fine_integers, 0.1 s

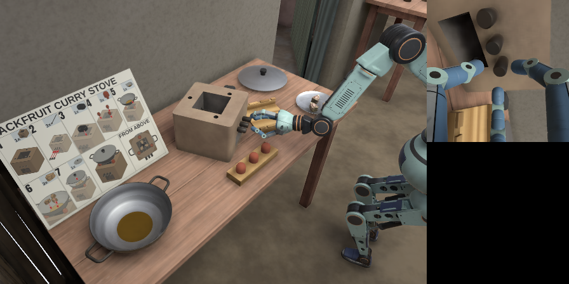R 602 342 110, 96 18 -20, 27 -66 70, 41, tips 0 -29 146, 24 14 147, -25 14 146. Base. Camera 252 1271 899, 37 -64 -68, -87 -50 0
60164,34163,11019,19253,10199,16910,4094,0,-2907,14610,2425,1389,14651,-2458,1420,14626,0,0,0

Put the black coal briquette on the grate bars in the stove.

59431,32422,11035,19584,11335,15977,9405,0,-5672,14613,4926,2823,14656,-4958,2851,14631,0,7,-3
